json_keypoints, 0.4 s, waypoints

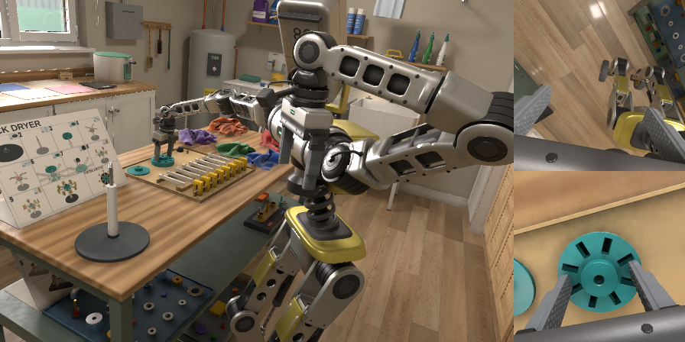R 366 -709 40, 9 -10 -99, -72 -69 0, 68. L 199 277 388, 0 0 -100, 0 -100 0, 110. Base. Camera 478 857 631, -31 -88 -37, -95 29 11
{"right": {"points": [354.5, -697.0, 158.6, 397.6, -678.4, 39.7, 333.8, -739.2, 39.7]}, "left": {"points": [198.7, 276.9, 507.6, 198.7, 211.8, 387.6, 198.7, 341.8, 387.6]}, "base": [0.0, 0.0, 0.000]}

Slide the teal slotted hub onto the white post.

{"right": {"points": [355.0, -696.8, 159.3, 383.7, -692.0, 40.4, 348.8, -725.2, 40.4]}, "left": {"points": [198.6, 277.0, 507.7, 198.6, 212.0, 387.7, 198.6, 342.0, 387.7]}}
